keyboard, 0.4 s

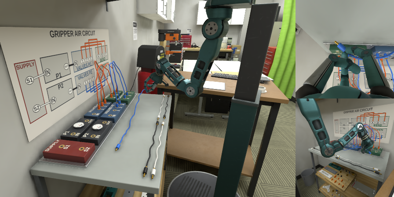R -3 402 1219, -59 80 11, -53 -28 -80, 15, tips 0 29 105, 10 6 150, -6 4 149. Base. Camera 1350, 0 36 93, 100 0 0

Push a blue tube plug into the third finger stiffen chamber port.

> a13 r9 w43 k15 e10 j13 x2
